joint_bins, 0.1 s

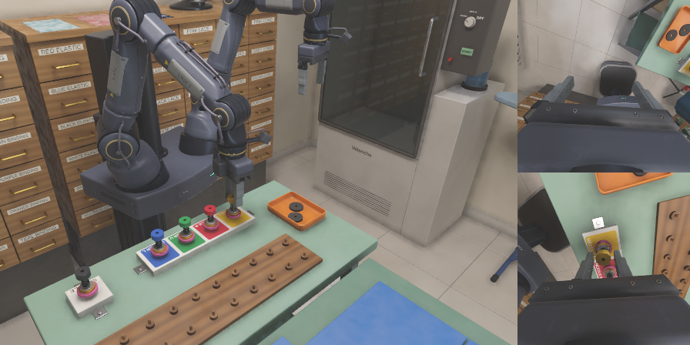R joints -49 30 -51 103 4 58 113, 439 -179 78, 0 0 -100, 92 -40 0, 37. L joints -24 14 -11 78 -17 93 13, 443 214 259, 0 0 -100, 0 -100 0, 110. Torso joints 459. Base. Camera 928 -832 624, -46 73 -50, 84 54 1

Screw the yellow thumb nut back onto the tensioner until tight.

135 125 139 128 121 128 93 86 128 128 128 128 128 128 128 255 128 128 128 128
